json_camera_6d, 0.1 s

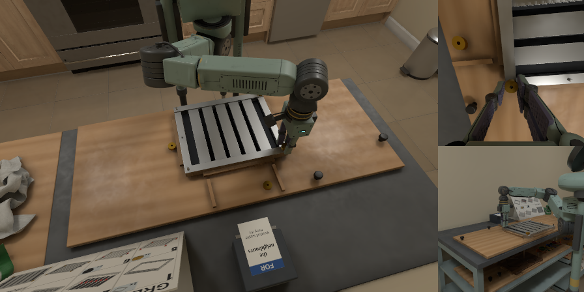R 200 -4 729, 2 55 83, -15 -82 55, 24. Base. Camera 1556, -1 -55 -84
{"arm": {"position": [0.200, -0.004, 0.729], "rotation": [-0.988, 0.138, -0.071, -0.154, -0.822, 0.548], "gripper": 0.024}, "base": [0.000, 0.000, 0.000]}

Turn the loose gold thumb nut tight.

{"arm": {"position": [0.200, -0.005, 0.729], "rotation": [-0.820, 0.483, -0.306, -0.572, -0.680, 0.459], "gripper": 0.039}, "base": [0.000, 0.000, 0.000]}
